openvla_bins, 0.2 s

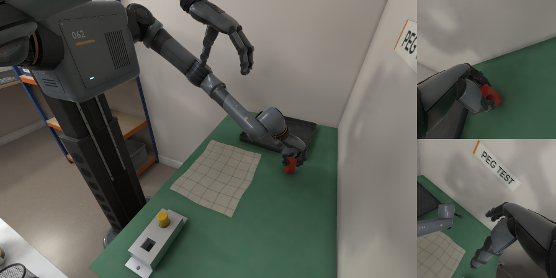R 39 -184 489, 4 82 58, 91 20 -36, 96, tips 17 -13 122, 29 106 123, 6 107 125, -18 107 121. L 330 94 786, 4 82 57, -100 6 -1, 29, tips 17 -23 124, 26 -69 125, 6 -69 125, -14 -68 121. Base. Camera 593, -4 -82 -58

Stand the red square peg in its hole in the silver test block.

128 128 128 128 128 128 255 128 128 128 128 128 128 128 128 128 128 128 128 128 128 128 128 128 128 28 128 126 128 128 131 128 128 131 128 129 131 128 128 128 128
